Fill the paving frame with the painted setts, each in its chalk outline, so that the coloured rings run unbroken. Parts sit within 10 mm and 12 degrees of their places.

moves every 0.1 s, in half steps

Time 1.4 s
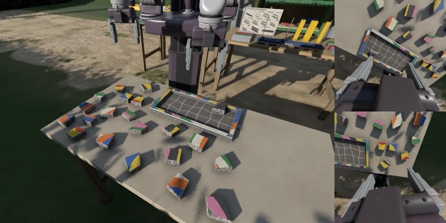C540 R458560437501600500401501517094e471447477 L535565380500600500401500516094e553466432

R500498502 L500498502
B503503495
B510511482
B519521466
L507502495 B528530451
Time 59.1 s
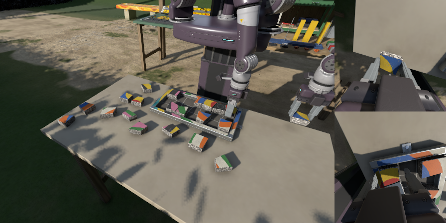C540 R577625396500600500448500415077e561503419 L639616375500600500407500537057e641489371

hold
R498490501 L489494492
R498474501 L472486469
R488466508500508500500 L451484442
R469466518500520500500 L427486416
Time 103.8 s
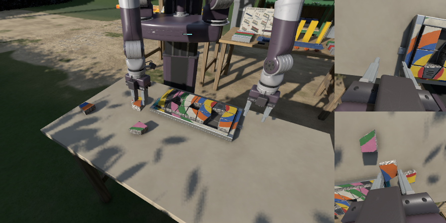C540 R477612397499600500413499549041e472489421 L594618377500600500415500553059e584495402

R630500518500506498500
R630498518
R630498518499504496500
R630500518499504496500
R630502518500504498500
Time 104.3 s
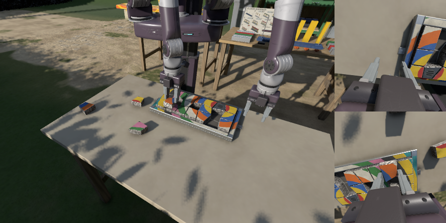C540 R512612401499600500415499553041e496491426 L594618377500600500415500553059e584495402

R626502517500504498500
R618504514500504498500
R595506513500504498500
R571508511
R542506508
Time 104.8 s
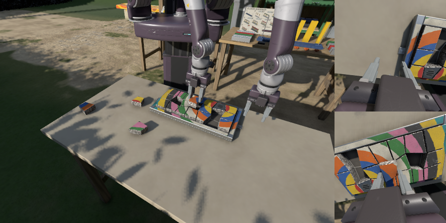C540 R538614405499600500417499555041e513497432 L594618377500600500415500553059e584495402

R517502503
hold
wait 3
R498498502
L496498503
hold
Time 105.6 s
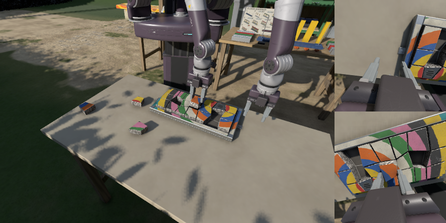C540 R539614405500600500417500555041e514498433 L594618377500600500415500553059e584495402

hold
R498498502
hold
R501500504498502500500
R503502508
R503512508
R501524504
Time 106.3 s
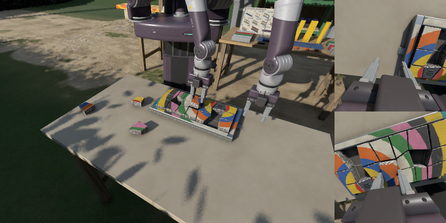C540 R539616406499600500417500556041e515499433 L594618377500600500415500553059e584495402

R498528502
R498526502
R498518502
R498508502
hold
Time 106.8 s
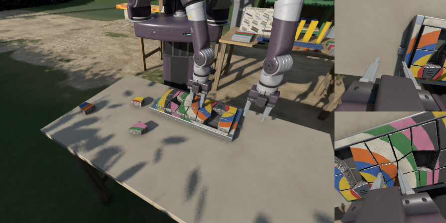C540 R539622406500600500417500556041e516504432 L594618377500600500415500553059e584495402

hold
hold
R498498502500500500510 L498496502500500500506
hold
hold
hold
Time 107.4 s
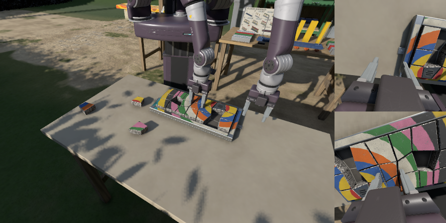C540 R539622406500600500417500556051e516504432 L593617377500600500415500553065e584495402

R498488502
R498474502
R486468502 L487496506500504500500
R464474504 L468492513500510500500
R434484502 L439490522500520500500
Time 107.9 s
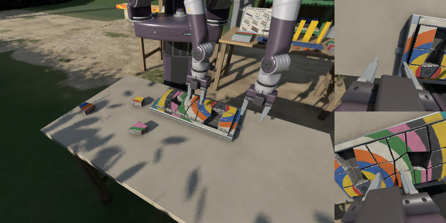C540 R536617406500600499417500556051e514499432 L591617378500600500417500556065e582494402

R403490501502500498500 L410492532500530500500
R381494502 L392494537500536500500
R371496504 L383496539500540500500
R367498505 L379498541500542502500
R369500502 L378498546500540502500
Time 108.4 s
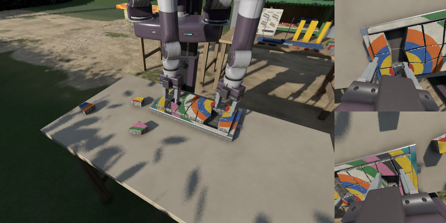C540 R505616405501600500417501556051e494492426 L562616387500600500441500580065e561490402

R369500502500498502500 L377498544500540500500
R367500503 L377498542500542500500
R367500503 L379498541500542500500
R367500503 L377498544500540500500
R367498503 L377496542500540500500
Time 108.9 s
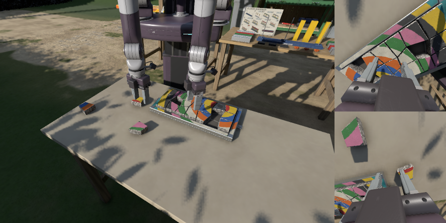C540 R469616405501600500417501555051e468491422 L529616398500600500475500597065e533490408

R365498503e442502503 L377496542500542502500e403502541
R367500503e400504506 L379498541500542502500e447502523
R365500501e439504501 L379498541500542502500e419508553
R365500501500498502500e406514519 L373498540498542500500e455504535
R365500501 L375500542500540500500e432518559
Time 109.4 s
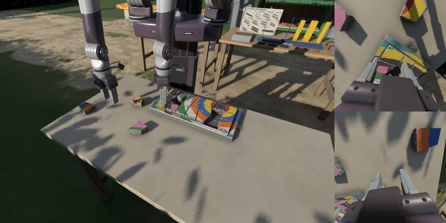C540 R433616405501600500417501555051e440492426 L497616408500600500514500599065e510491422

R373504502 L381502543500538500500e435522551
R383506502 L393504539500538502500
R403506501 L412506530501532504500
R431506499 L437508522500522502500
R459506498 L464506514500512502500
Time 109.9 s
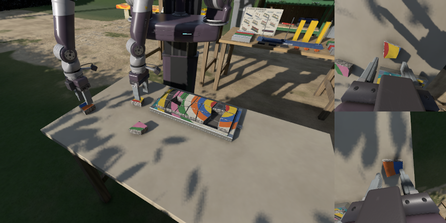C540 R404618405501600500416501555051e423499431 L470618417501600500543500590065e496498433

R484502501 L487502506
L498498502500502502500
hold
hold
hold
L502500500
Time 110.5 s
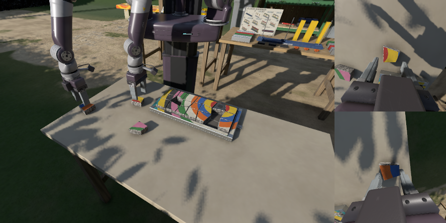C540 R402619405500600500416500555051e422500432 L468618418500600500545500589065e496498433

R504498499 L504500499
hold
hold
hold
R505500505500500500526 L504508501
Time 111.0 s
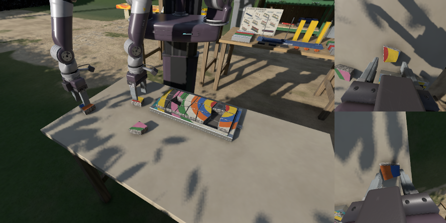C540 R402619404500600500416500555051e422500432 L469618417500600500545500589065e496498433

R507504509 L504518501
R505510507 L504524499
R503514504 L504526499
R502518502 L502522502
R502520502498502500500 L502516502
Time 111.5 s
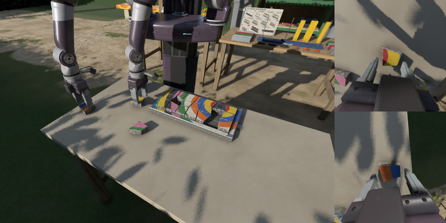C540 R403622405501600500416500555077e422503431 L469625417500600500545500589065e495504432

R502520502
R502518502 L502500502
hold
hold
hold
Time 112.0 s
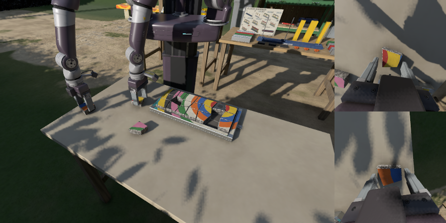C540 R403626406501600500417501556077e421506431 L469626417500600500545500589065e495505432

R502498502
R502498502500500500470 L502498502500500500470
hold
hold
hold
R502494502 L502494502
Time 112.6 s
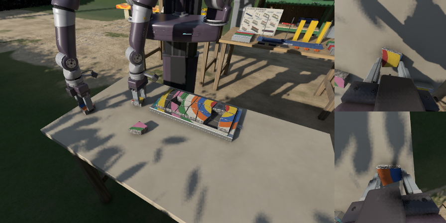C540 R403626406501600500417501556060e421506431 L469626417500600500545500589047e495505432

R502476502 L502476502
R506454499 L506456501500496500500
R526444498500508502500 L524446498500484500500
R552444496500516502500 L548446495500468500500
R585456489500526500500 L579458490500448500500
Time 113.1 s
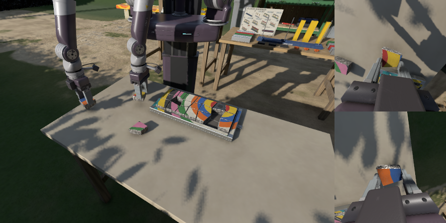C540 R408616405499600500420500560060e426496431 L474615417500600500534500594047e499494432

R613472482500534498500 L605472484500430500500
R626486480500540498500 L619486481500420500500
R633494481500542500500 L625496482502414500500
R637498481500544500500 L627498482502412498500
R639498480500544498500 L629498482500412498500
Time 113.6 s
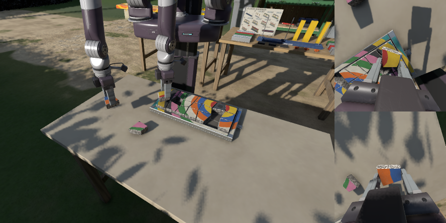C540 R441613400499600500448499585060e448490424 L505612412499600500461499592047e514486422

R637498481500542498500 L629500484500412498500
R637498481500542498500 L627500484500412500500
R637498481498544498500 L629500486500412500500
R637498481498544498500 L627500486500412500500
R637498481500544498500 L627500486500412500500
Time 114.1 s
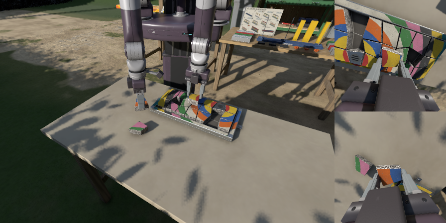C540 R478613395499600500486500599060e475491421 L539612407499600500406499533047e540485412

R636498479500544498500 L625500484500412500500
R634498479498542498500 L625500482500414498500
R634498479498542498500 L625500482500412498500
R635500481498544498500 L625500482500412498500
R633502481498542498500 L623502483500414498500
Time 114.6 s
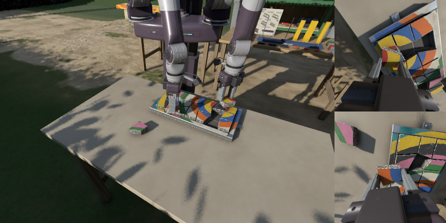C540 R514613389499600500526500597060e498497423 L573612403499600500411499454047e572485408

R624504480497540496500 L615502482500418500500e595510509
R611506483499536496500 L601504484498428500500
R585508487500528498500 L577508490498444498500
R556508493498518498500 L552510496500462498500
R528502498498510498500 L526504500500480498500
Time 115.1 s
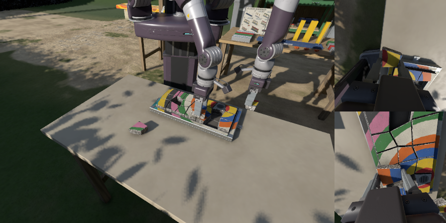C540 R541615386499600500552500585060e512508426 L597615399499600500453500412047e591488410

Le522500472
Le516498473
hold
hold
R500498500 Le516498473
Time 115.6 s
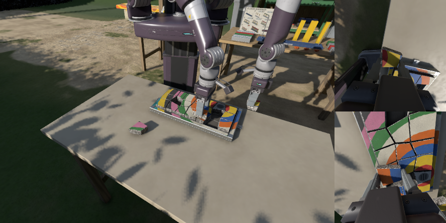C540 R542615386500600500554500584060e512509426 L598615399500600500455500411047e592488410

hold
hold
B501504500
B505515499
B508526499
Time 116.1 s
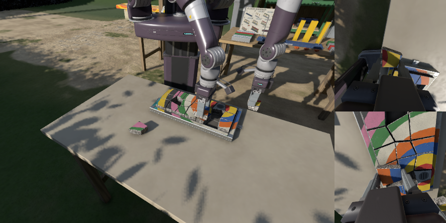C540 R543615385500600500554500584060e515509424 L600614398500600500455500411047e594489409

B510530499
B508524499
hold
hold
hold
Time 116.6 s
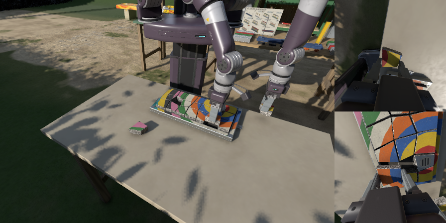C540 R553616378499600501554500584060e523509419 L610615392499600500455500411047e602488403

hold
L506502497
hold
hold
hold
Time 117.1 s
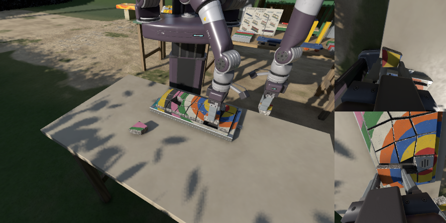C540 R553616379499600500554500584060e523510419 L609615392499600500455500411047e602489403

hold
hold
R502498500
R508504499500502500500
R504518501
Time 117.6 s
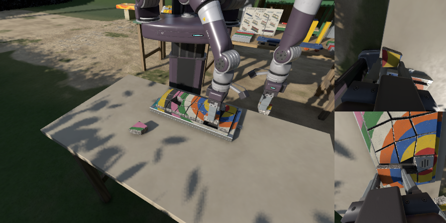C540 R553616379500600500555500584060e523511419 L609615392500600500455500411047e602489403

R500530502
R498534502
R498530502
R498516502
hold
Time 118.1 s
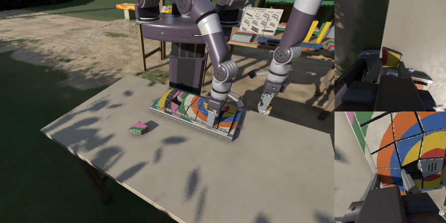C540 R553624379500600500555500584060e524518419 L609615392500600500455500411047e602488403

hold
hold
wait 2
R496496503
hold
R497496505
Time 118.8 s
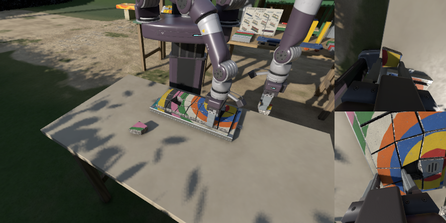C540 R553624379500600500555500584060e524518419 L609615392500600500455500411047e602489403

hold
hold
R500496500
R502496498
hold
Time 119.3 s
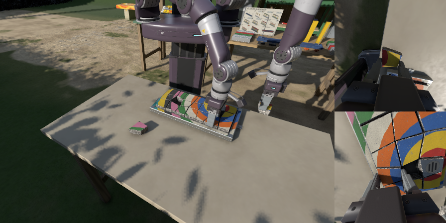C540 R553624378500600500555500584060e524518419 L609615392500600500455500411047e602489403

hold
hold
R499498504500500500510
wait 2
R498498502
R498490502
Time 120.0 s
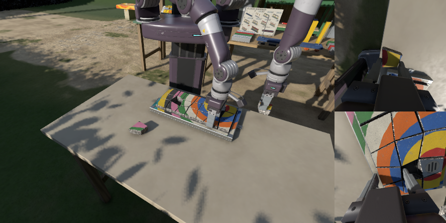C540 R554624378500600500555500584070e524518419 L609615392500600500455500411047e602489403

R498474502 L500496502
R486464500500494500500 L492492503
R463466498500482500500 L476486504
R431474497500466500500 L456484503
R400482494500450500500 L435486500
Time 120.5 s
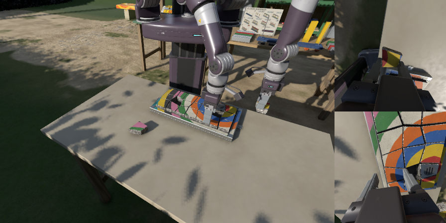C540 R546617377500600500543500590070e519509418 L604613392500600500455500411047e598486403

R377490489500440500500 L421490501
R367496489500434500500 L415494499
R365498489502430502500 L413496500
R365498489502430502500 L413496500
R364498487500430502500 L413496500
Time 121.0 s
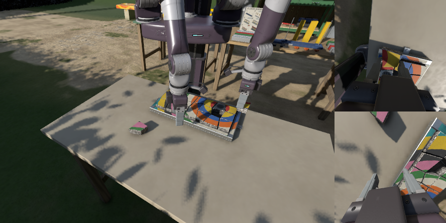C540 R511616373501600500482500598070e499501412 L582612392501600500455500411047e580485399

R363502490500432502500 L413498500
R367504489500434502500 L415500499
R377506489500438502500 L421502499
R399506490500450502500 L435504498
R428508493500464500500 L453506499
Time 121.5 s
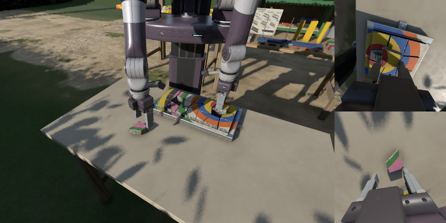C540 R478617370500600500431500572070e477502409 L561613392501600500455500411047e561487400

R457506497498478500500 L474504500
R482502499498490502500 L490502502
hold
hold
hold
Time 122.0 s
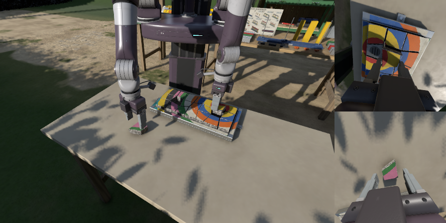C540 R472618369500600500424500565070e474503409 L557614392500600500455500411047e558488401

hold
hold
R502498502 L499498504
hold
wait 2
R502502502500500500496 L500500502
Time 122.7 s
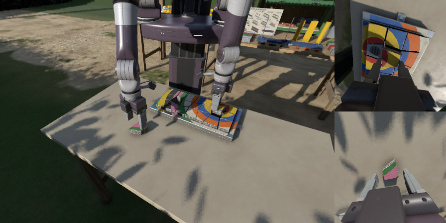C540 R472618369500600500424500565070e474503409 L557615392500600500455500411047e558488401

R505506503 L502506502
R505510503 L502516502
R503514504 L500526502
R500516502 L501530504
R498518502 L500526502
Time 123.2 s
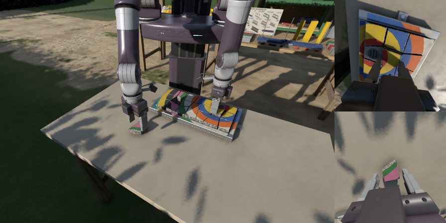C540 R473622369500600500424500565066e474506408 L557620392500600500455500411047e558494401

R498520502 L500512502
R500518502
R500510502
hold
L498498502
hold
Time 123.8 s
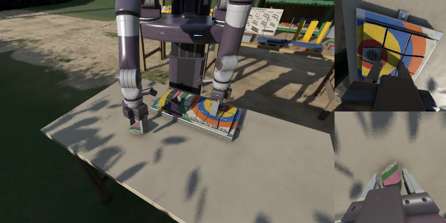C540 R473626369500600500424500565066e474510407 L557622392500600500455500411047e558495401

R500498502500500500470 L500500502500498500540
L500498502500498500540
L501498504500500500532
hold
hold
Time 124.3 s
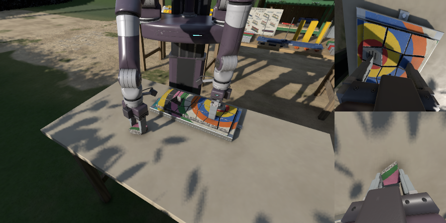C540 R473626369500600500424500565049e474510407 L557622392500600500455500411094e558496401

hold
R500494502 L500496502
R500476502 L500482502
R503454504500498500500 L502468500
R515446518500484500500 L515470494
R534450537500468500500 L532478483
